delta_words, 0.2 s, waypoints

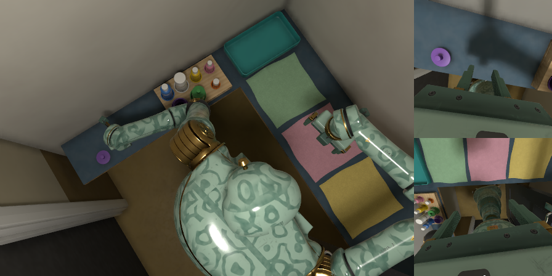R 358 1060 174, 0 100 0, 68 0 -73, 110. L -316 1376 222, -11 98 16, 85 0 53, 40. Base. Camera 1472, 1 99 16, 100 -1 0

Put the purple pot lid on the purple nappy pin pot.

R right 0 tipaway 0 L left 38 down 11 near 25 tipaway 0
